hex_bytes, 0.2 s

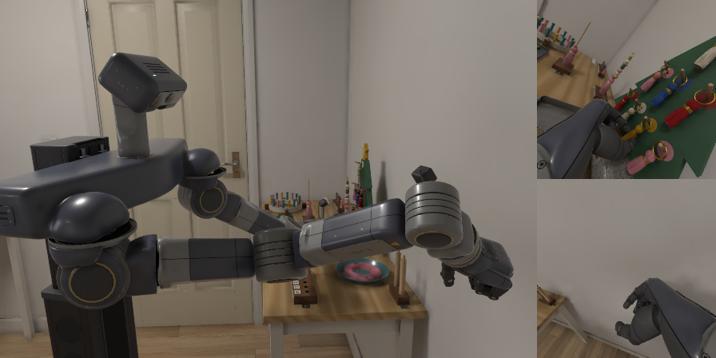R 315 331 619, 0 82 57, 100 -1 2, 14, tips 15 26 124, 15 67 126, 7 43 75, -10 41 66, -22 39 59. L 334 560 1528, 98 19 6, 6 0 -100, 3, tips 15 -35 124, 16 -60 125, 7 -45 63, -10 -43 55, -22 -42 51. Base. Camera 664, -1 24 97, 100 2 0

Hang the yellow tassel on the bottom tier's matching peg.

800800800800800800D92800800800800800800800800800800800800800800800800800800800800800FA17FF86781A7F379881A800800800800800800800800800800800800
